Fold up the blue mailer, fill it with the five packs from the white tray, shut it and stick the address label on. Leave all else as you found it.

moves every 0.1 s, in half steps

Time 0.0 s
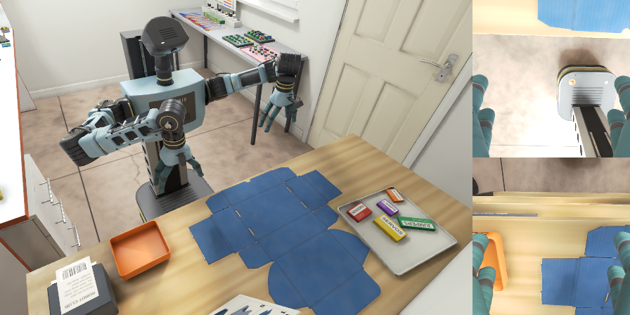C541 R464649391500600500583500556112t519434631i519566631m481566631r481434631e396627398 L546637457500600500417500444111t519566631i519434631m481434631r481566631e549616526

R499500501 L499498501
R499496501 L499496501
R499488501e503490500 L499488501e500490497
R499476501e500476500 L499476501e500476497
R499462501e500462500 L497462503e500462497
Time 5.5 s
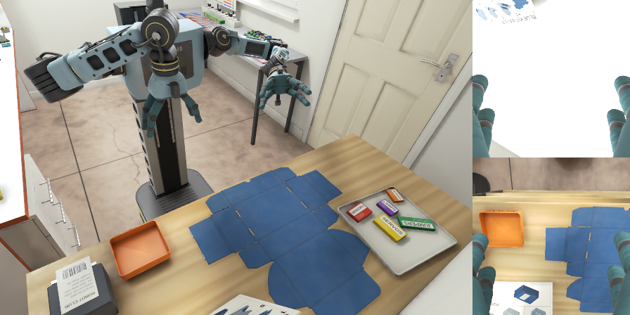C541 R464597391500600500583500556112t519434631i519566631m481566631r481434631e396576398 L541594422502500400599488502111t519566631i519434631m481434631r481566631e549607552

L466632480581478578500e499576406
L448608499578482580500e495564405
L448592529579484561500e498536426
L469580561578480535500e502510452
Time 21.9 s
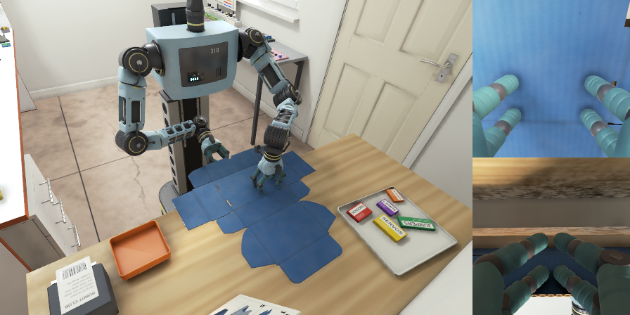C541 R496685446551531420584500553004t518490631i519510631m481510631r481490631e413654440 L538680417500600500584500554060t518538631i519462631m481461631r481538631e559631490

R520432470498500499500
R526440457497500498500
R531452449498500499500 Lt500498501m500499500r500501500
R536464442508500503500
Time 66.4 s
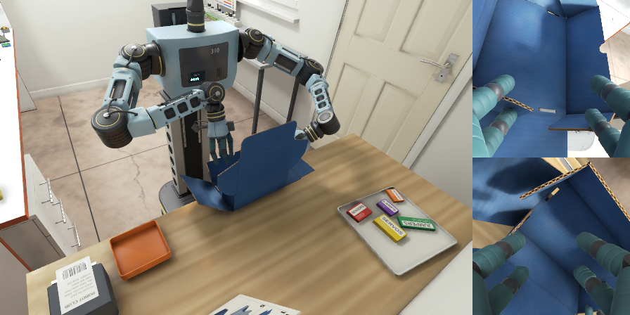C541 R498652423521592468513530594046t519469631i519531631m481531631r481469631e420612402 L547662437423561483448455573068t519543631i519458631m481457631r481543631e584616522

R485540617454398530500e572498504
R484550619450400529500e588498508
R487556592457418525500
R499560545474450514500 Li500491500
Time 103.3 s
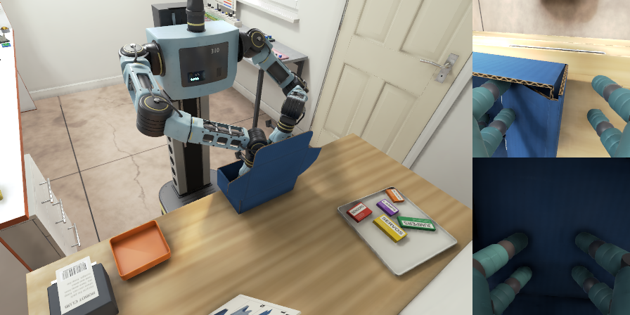C541 R522679408500600500579500561043t519471631i519530631m481529631r481472631e449603406 L545670442482598489580522556074t519545631i519455631m481456631r481545631e573635520

Rt499501500i500498500m500499500 L505502492501504498500m500502500
Ri500497500 L511502483501506498500
R497528498i500498500 L515502477502508497500m500502500
Rt500504499i500495499m500495499r500505499 L516504475501506496500
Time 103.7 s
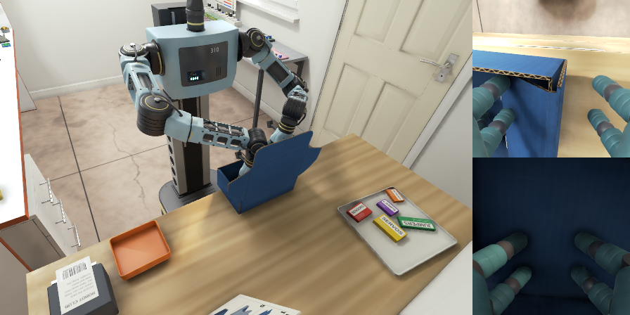C541 R522679408500600500580500561043t519470631i519529631m481528631r481472631e449604406 L546670441482598490582521553075t519545631i519454631m481455631r481546631e573634518

R499502497500500500500t500507499i500490498m500490498r500510498 L500502500500498500500
Rt500510498i500485497m500485497r500515497 Lm500502500
Lm500501500
R499500502t500507499i500490498
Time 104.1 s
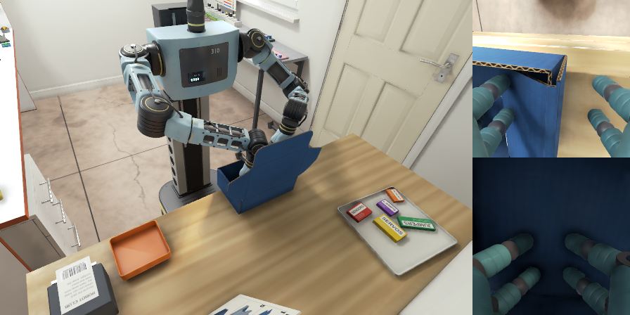C541 R522680407500600500580500561025t519477629i519518629m481517629r481483629e449604406 L547670440482598489582521554075t519545631i519454631m481455631r481546631e573635518

Ri500495499
Rt500492502i500512503m500513503r500487503
hold
L497500501
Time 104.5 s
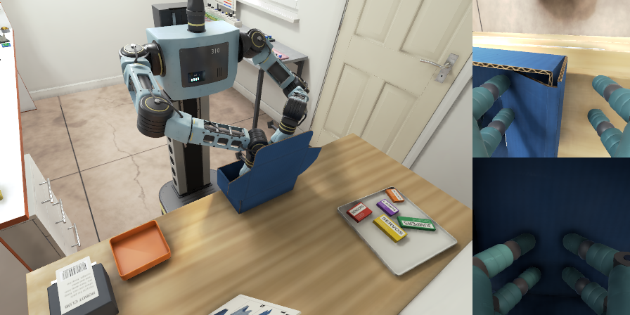C541 R523680408500600500580500561024t519478630i519519629m481518629r481482629e449604406 L546670440482598489581521554075t519545631i519454631m481455631r481546631e573634519

Rt500494501
R497504501t500496501
R497508501t500496501
R497514501 L499500497500502500500
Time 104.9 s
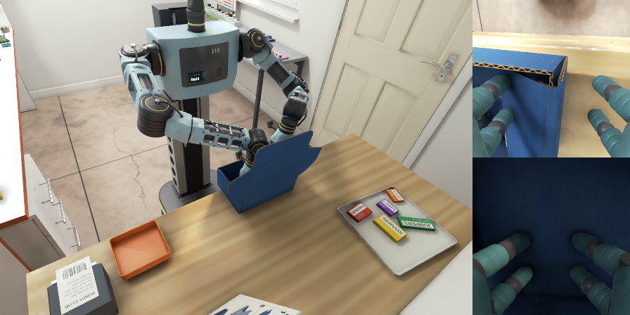C541 R523680408500600500580500561038t519473631i519527631m481527631r481473631e449604406 L546670440482598489582521554075t519545631i519454631m481455631r481546631e573634519

Rt500496501m500501500 L505500492501504498500
Rr500499500 L512500482502504497500
Ri500502500m500502500 L516502475502504497500
L518502473502504494500
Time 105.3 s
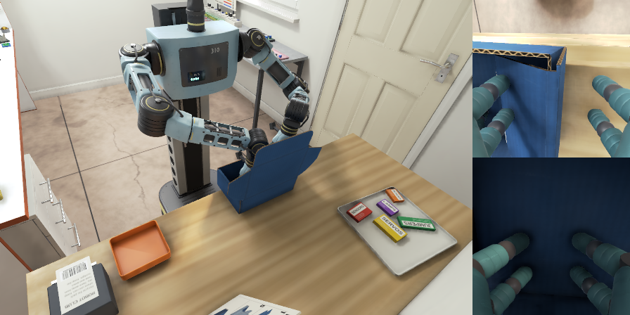C541 R523680408500600500580500560039t519472631i519527631m481527631r481473631e449604406 L548670438483598491583520552075t519545631i519454631m481454631r481546631e573634516

L516504475503504492500
Ri500502501m500502501 L517508478504504491500
Rr500498501 L515514481506502487500
Rt500496502i500503501m500503501 L512518486508502484500i500501500
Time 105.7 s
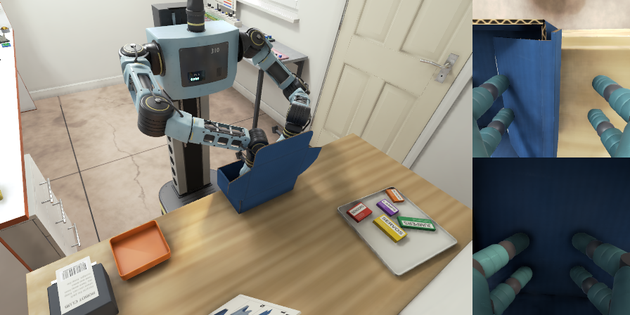C541 R523680408500600500580500560039t519472631i519527631m481527631r481472631e449604406 L551671434488599494585514551075t519545631i519454631m481454631r481546631e572633511

L507514493
Rt500495502i500503501
Ri500503501m500503501
hold
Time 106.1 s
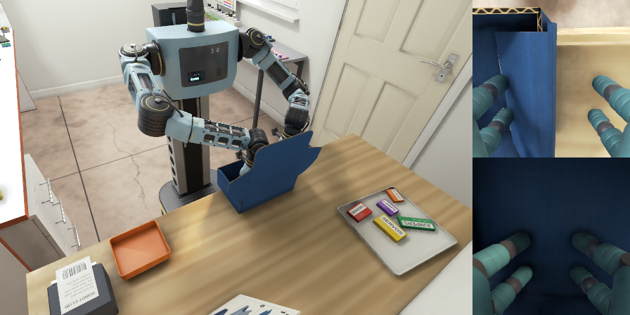C541 R523679408499600500580501560038t519473631i519527631m481527631r481472631e449604407 L552673434492600496586509550075t519545631i519454631m481454631r481546631e571632509

hold
Rt500495501m500504501r500498500 L503508499502498497500i500502500
Ri500504501 L504516501504498493500
Rt500494501 L506522499507500490500
L506522499507500490500
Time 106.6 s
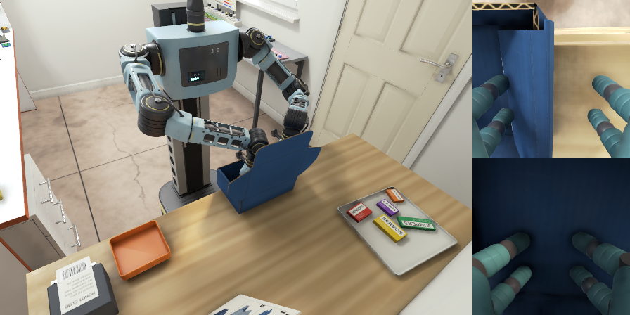C541 R523679408500600500580500560038t519473631i519527631m481527631r481471631e449604406 L553675434495600497586506551075t519545631i519454631m481454631r481546631e571633509

L503516499505500492500
Rt499494500m500505501 Li500501501
hold
Ri500505501
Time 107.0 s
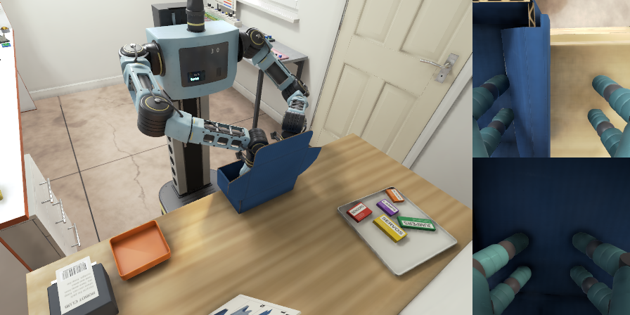C541 R523679408500600500580500560041t518471631i519527631m481527631r481471631e449604406 L553676434498600500586502551075t519545631i519454631m481454631r481546631e570633508

hold
Rt500497501 Li500502500
Rm500505501 Lt500495500i500499500m500501500r500495500
Lm500501500
Rt501498501 Lt500495500m500501500r500495500
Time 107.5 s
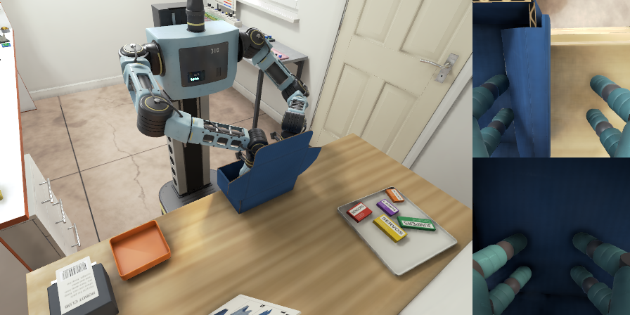C541 R523679408500600500580500560042t518470631i519528631m481528631r481472631e449604406 L553676434498600500586502551072t519542631i519453631m481454631r481543631e570633508

Lt500495500m500501500r500495500
Ri500505501r500500501 Lt500495500i500499500r500495500
Rt501499501m500505501 Lt500495500r500495500
Lt500495500m500501500r500495500
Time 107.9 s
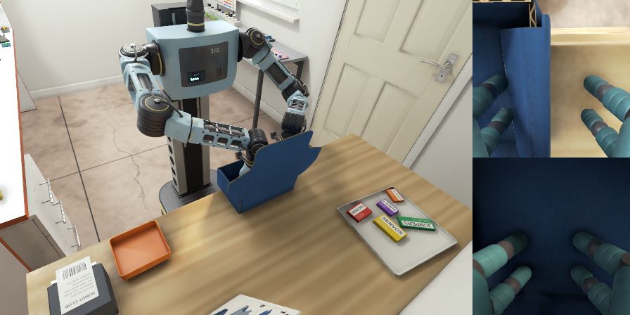C541 R523679408500600500579500561042t518471631i519528631m481528631r481472631e449604406 L553676434498600500586502551068t519537631i519452631m481454631r481538631e570633508

Lt500495500r500495500
Rr500499500 Lt500495500i500499500m500501500r500495500
Rt501499500 Lt500495500r500495500
Lt500495500r500495500
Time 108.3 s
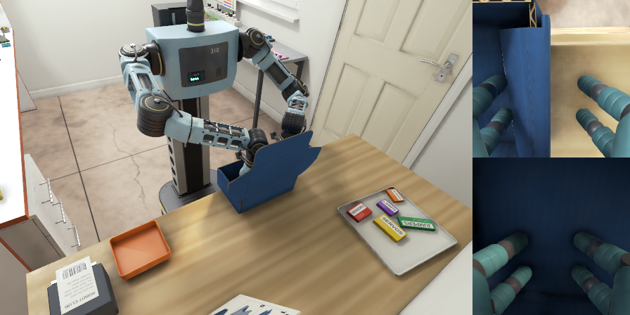C541 R522679408500600500579500561042t519471631i519529631m481529631r481472631e449604406 L553676434498600500586502551063t519531631i519452631m481453631r481533631e570633508

Lt500495500r500495500
Rt501500500i500503501 Lt500495500r500495500
Rt500501500 Lt500495500r500495500
Lt500495500i500499500r500495500
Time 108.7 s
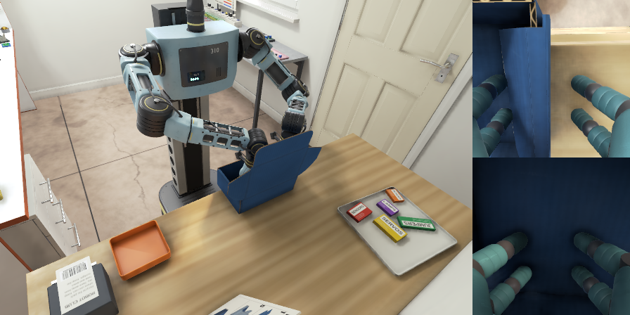C541 R522679408500600500579500561042t519471631i519529631m481529631r481472631e449604406 L553676434498600500586502551057t519525631i519452631m481453631r481528631e570633508

Lt500495500r500495500
Ri500503500m500504500 Lt500495500r500495500
Lt500495500r500495500
Lt500495500r500495500
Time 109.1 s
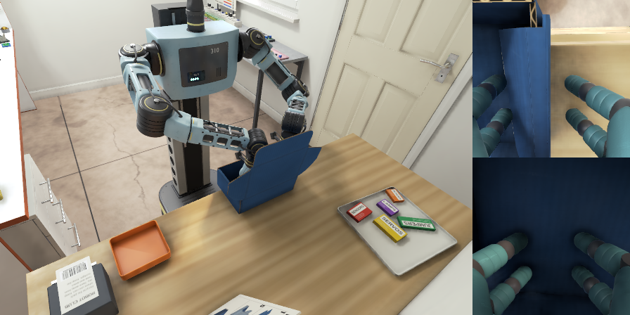C541 R522679408500600500579500561042t519471631i519529631m481529631r481472631e449604406 L553676434498600500586502551052t519519631i519451632m481453631r481522631e570633508

Rt500501500r500499500 Lt500495500i500499499r500495500
Ri500502501m500503501 Lt500495500r500495500
Lt500495500i500499500r500495500
Rt499502500i500501501 Lt500495500r500495500
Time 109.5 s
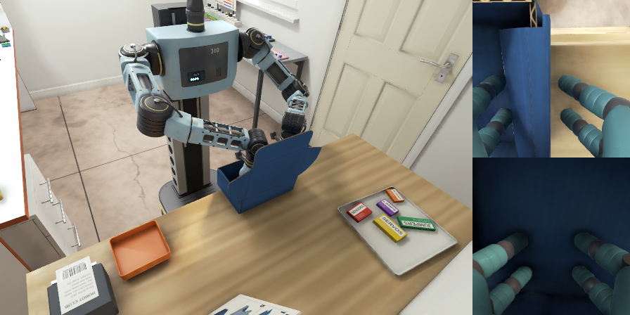C541 R522679408500600500579500561042t519471631i519529631m481529631r481472631e449604406 L553676434498600500586502551047t519514631i519450631m481453631r481517631e570633508

Rm500502501 Lt500495500r500495500
Lt500495500r500495500
Lt500495500r500495500
Rt500502501i500501501 Lt500495500r500495500
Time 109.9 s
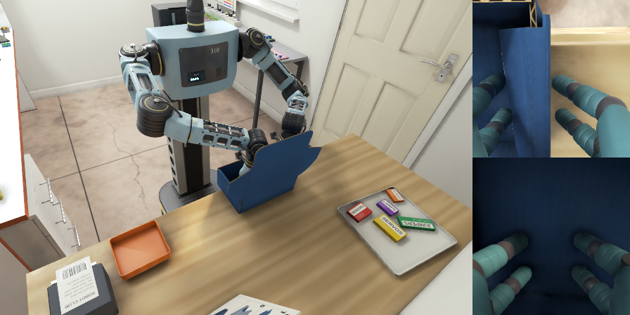C541 R522679408500600500580500561042t518471631i519529631m481529631r481472631e449604406 L553676434498600500586502551041t519507631i519450631m481453631r481511631e570633508

Rt500503501r500499501 Lr500495500
Lt499500500r500495500
Lt500495498i500508501m500510501r500493497
Ri500500501m500501501r500501500 Lt500485492i500527499m500528498r500480488
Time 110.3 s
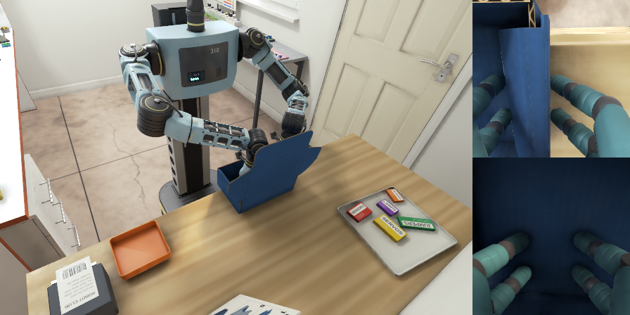C541 R522679408500600500580500561041t518471632i519529631m481529631r481472631e449604406 L553676434498600500586502551040t519506632i519450631m481453631r481507631e570633508

Lt500476485i500543493m500544491r500469477
Rt500503500 Lt500476483i500542490m500542488r500468474
Lt500479485i500529492m500531491r500471477
Rt500504499 Lt500480488i500522491m500524490r500471479
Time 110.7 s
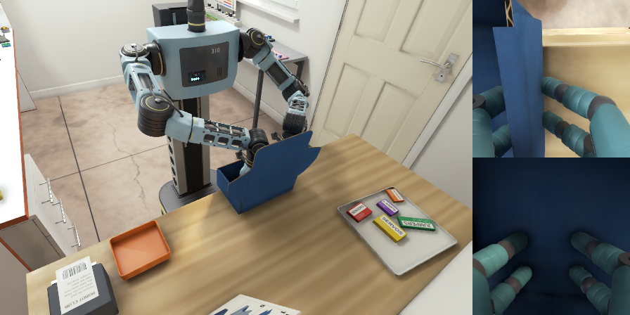C541 R523679408500600500579500561040t518470632i519526631m481526631r481472631e449604406 L554677434498600500586501551003t519496627i519477630m481477629r481497626e571633508

Rt500505499m500504501
Ri500503501 Lm500525489
Rm500505501
Ri500506501m500506501 L494494494494500498500t500486491i500519494m500521493r500478484
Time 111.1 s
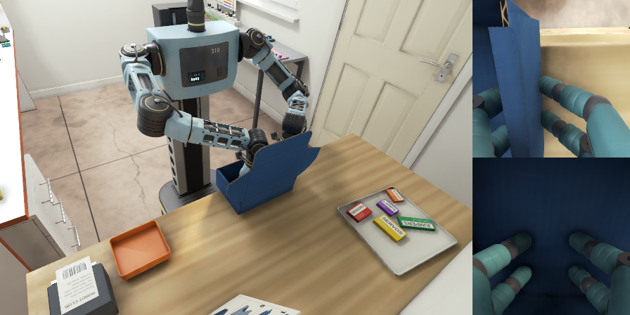C541 R523679408500600500580500561034t518474631i519524631m481526631r481472631e449604406 L554677434499600500586501551003t519494628i519475630m481476630r481495627e571633508

Ri500507501 L495486485477500487500t500495497i500507498m500508498r500492495
Rt500499500m500507501 L497478476460500474500t500502500i500499500m500499500r500501500
Ri500508501 L497474472446498465500t500503500i500497500m500497500r500503500
Ri500508501m500507501r500501500 L494474472440498463500t500499499i500499500m500500499r500499499
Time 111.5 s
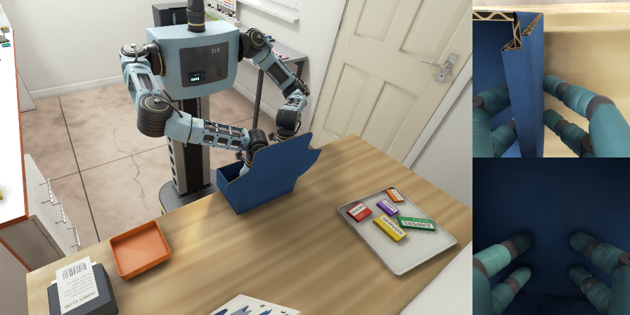C541 R523679407500600500580500560035t518474631i519526631m481527631r481471631e449604406 L555675431511598483586500551008t519499629i519475630m481475630r481499629e572633512

Rt500498500i500508501m500507501 L494482480440498463500t500499498i500498500m500498500r500499498
Ri500509501m500507501 L494488484441500466500t499509499i500494500m500494500r500509499
Rt500497500m500507501r500502500 L492494490443502467500t499516500i500496501m500496501r500517500
Rt500497501m500508501 L491500496448502470500i500503501m500503501r500515500
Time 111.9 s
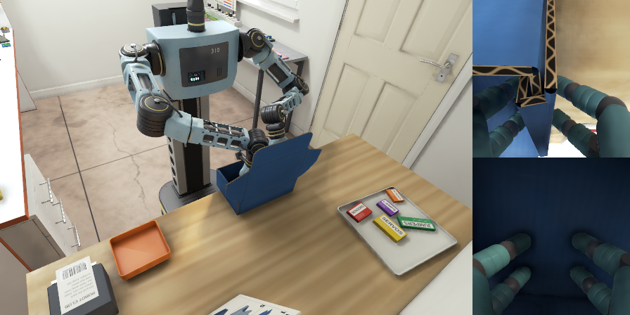C541 R523679407500600500580500560037t518474630i519527631m481527631r481471631e449604406 L555673428528585456585499552018t519506629i519472630m481472630r481505630e573635521

Ri500508501 L493504503464502479500t500510501i500504500m500504501r500511501
L496506502t500501501i500512500m500511501r500502501
Rt501497501m500506501 L499508502i500512500m500511500
Rt501496501 L500510500t500497501i500512500m500512500r500497501
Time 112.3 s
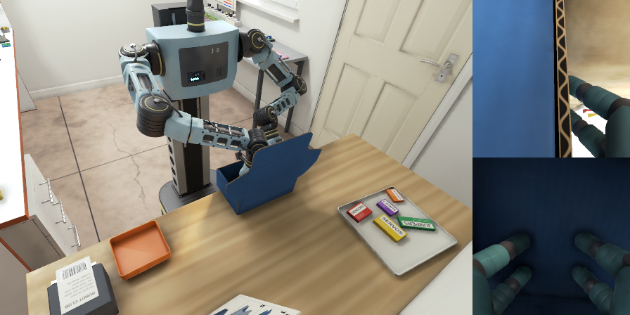C541 R522679407500600500580500560040t518473631i519530631m481529631r481472631e449604406 L554673428536572440586500552023t519517631i519477631m481477631r481517630e572637526

Lt500496500i500505500m500505500r500496500
Ri500505501m500505501 L499506502t500496500i500505500m500505500r500496500
Ri500504501 L499506502t500498499i500503499m500503499r500497499
Rt500496501i500503502 L500506500t500493497i500514495m500513495r500488495
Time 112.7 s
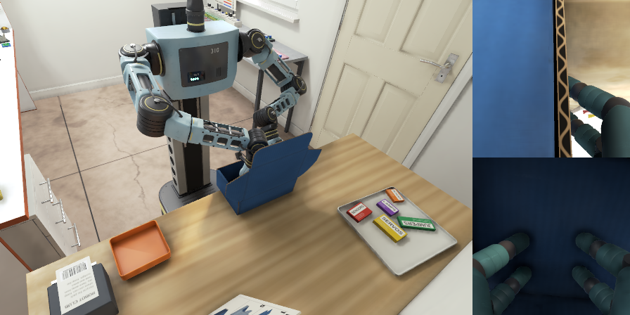C541 R523679407500600500580500561042t519473631i519530631m481529631r481472631e449604406 L554674428536571440586500552011t519512631i519485631m481485631r481512631e572637527

L500508500t500487494i500522489m500522489r500480490
Rm500504501 L502508501t500486493i500524487m500524487r500479488
Ri500503501m500503501 L502510501t500490495i500520490m500520490r500483491
Ri500503501m500502501r500501501 Lt500493497i500515493m500515493r500488494
Ri500502501 Lt500498499i500505498m500505498r500496498
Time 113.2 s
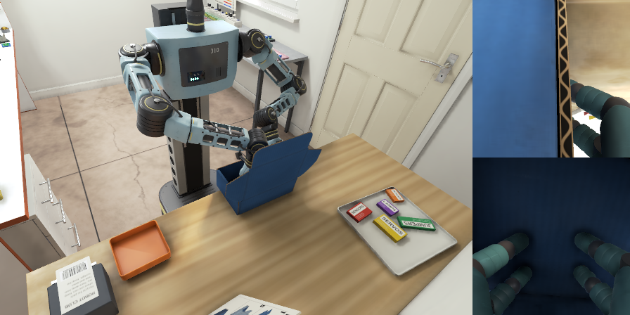C541 R523679408501600500580499560042t519472631i519529631m481531632r481472631e449604406 L554674427536572440586500551004t518509629i519488630m481488630r481508629e572637526

Rm500501501 Lt500501500i500499500m500499500r500501500
Lt500503500i500497500m500497500r500503500
Rm500500501r500501500 Lt500505500i500495500m500495500r500505500
Ri500502501m500500501 Lt500512501i500490500m500490500r500512501
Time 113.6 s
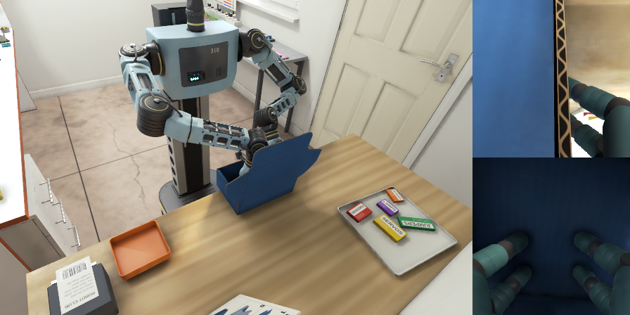C541 R523679408501600500580500560042t519471631i519529632m481530632r481472632e449604406 L554674428536572441586500551012t518513629i519484630m481484630r481512629e572637526

Ri500501501m500499500 Lt500511502i500489501m500490501r500511502
Li500493501m500494501r500509502
Li500498501
Rt500498500i500501500
Rt500499500m500499499 Lt500501500i500501500
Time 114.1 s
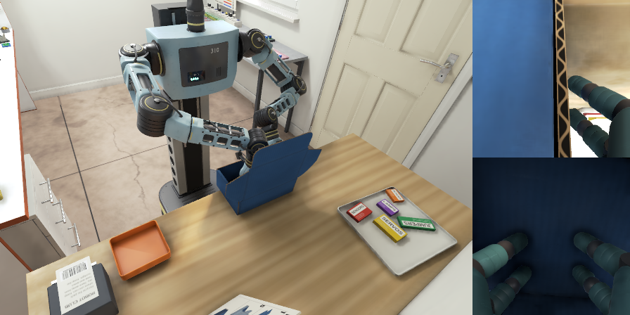C541 R523679408501600500580500560042t519471631i519529631m481530631r481472631e449604406 L554674428536573441586500552029t518523631i519477631m481476631r481522631e572637526

Rm500498499 Lr500501500
Lt500506500i500495500m500495500r500506500
Rr500502500 Lt500510500i500490500m500490500r500511500
Rt500499501 L500508500m500491500
Ri500500501
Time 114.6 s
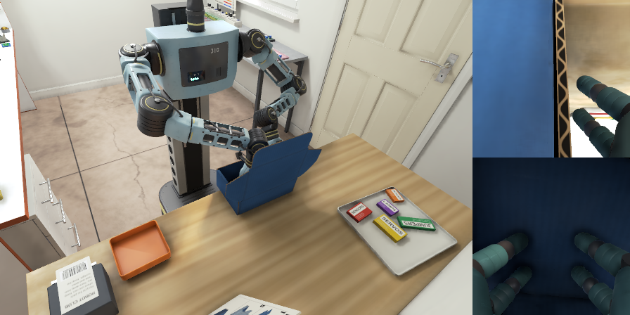C541 R523679408500600500580500560042t519471631i519529631m481528631r481472631e449604406 L554674428536573441586500552044t518531631i519470631m481470631r481530631e572637526

hold
Ri500499501
hold
Rt500499500
Ri500499500
hold
Rt500500501i500498500
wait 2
L502478494495502497500
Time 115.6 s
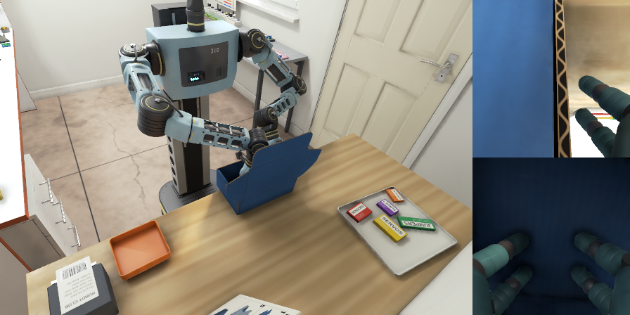C541 R523679408500600500580500560042t519472631i519529631m481528631r481472631e449604407 L554674428536573441586500552049t518533631i519467631m481467631r481533631e572637526

L502450489497502498500
Ri500497500 L504420486507502504500
Rt500501500r500501500 L500408488523502515500t500495500i500505500m500505500r500495500
L492412490539506532500t500493499i500511498m500511498r500489498
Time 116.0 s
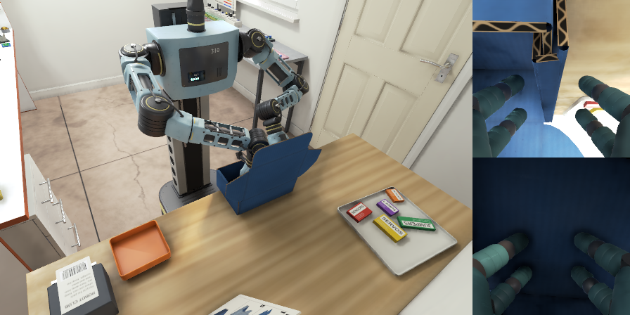C541 R523679408499600500580501560042t519471631i519529631m481528631r481472631e449604407 L555664426533576444586500551048t518532631i519468631m481468631r481532631e574634522

Rm500500501 L482426491546510547500t500496500i500504500m500504500r500496500
Ri500496501 L469446492546514561500t500491498i500514497m500514497r500486497
Rt500501500 L459464493541516572500t500501501i500498501m500498501r500502501
L458476494534516575500
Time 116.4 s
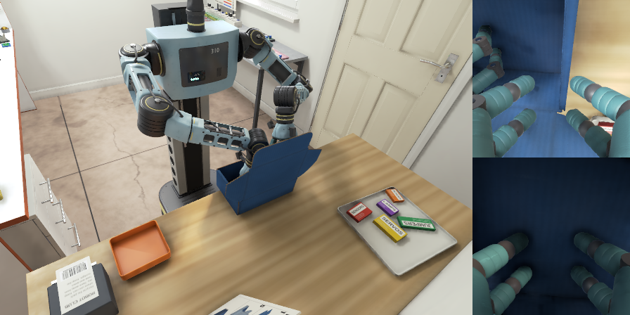C541 R523679408500600500580500560041t519471631i519529631m481528631r481472631e449604406 L550655425504593465587515547029t518524630i519478630m481478630r481522630e574630511

Ri500496500m500501500r500500499 L461484494525514574500t500504501
L472494496514512566500
L482504498502508559500
Rt500502500 L493512500490504551500
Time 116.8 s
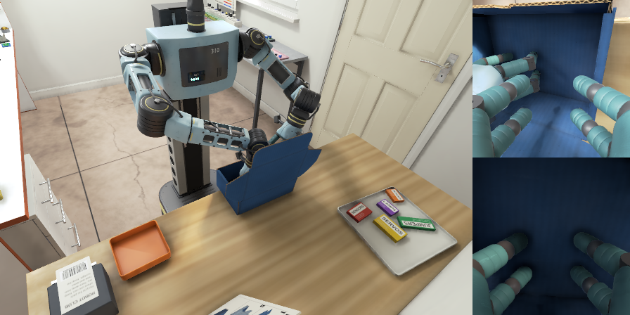C541 R523679408500600500580500560041t519471631i519529631m481527631r481472630e449604406 L545653425468592476580540545039t518528631i519473631m481473631r481527631e572632509

Rr500500501 L501516503483502544500
L503522502485500531500
Rt500503500i500496500 L502526501
Rm500502501 L500530500497500505500
